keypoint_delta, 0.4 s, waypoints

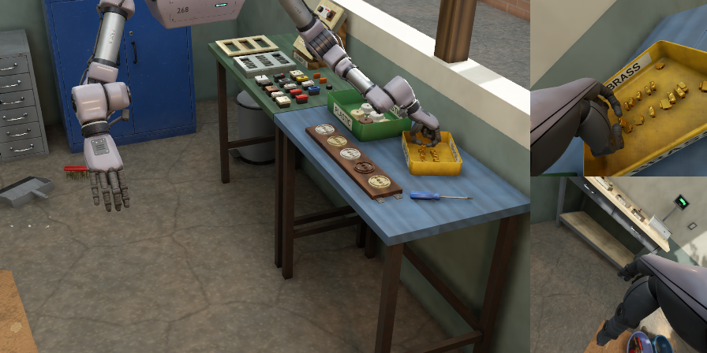R -354 823 1338, 0 100 0, 42 0 -91, 96, tips 15 -12 123, 26 105 124, 5 106 125, -16 106 122, -40 102 103. L 529 1038 1971, 0 100 -1, -100 0 6, 4, tips 11 -32 107, 22 -57 110, 5 -45 63, -12 -43 56, -28 -40 50. Base. Camera 1820, 0 50 86, 100 0 0

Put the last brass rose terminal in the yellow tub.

R498499500499500500499500500 L493507502494499501503500502t500501500i500499500m500500501r500500500l500500500 B500500500
